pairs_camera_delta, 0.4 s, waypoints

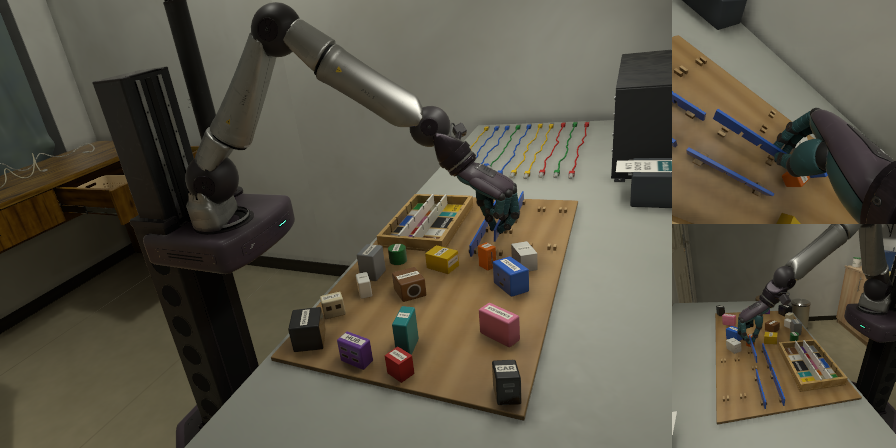R 319 1 997, 17 90 39, 88 5 -48, 0, tips 15 41 124, 24 55 125, 6 54 126, -9 41 58, -20 38 56. Base. Camera 1300, -17 -90 -40

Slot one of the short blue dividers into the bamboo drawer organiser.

position x=-24 y=-54 z=+41 rotation rx=-4.6 ry=-25.1 rz=-10.8 thumb thumb_x=+2 thumb_y=+18 thumb_z=-7 index index_x=-2 index_y=-8 index_z=-3 middle middle_x=-1 middle_y=-9 middle_z=-4 ring ring_x=+0 ring_y=+0 ring_z=+0 little little_x=+1 little_y=+0 little_z=+0
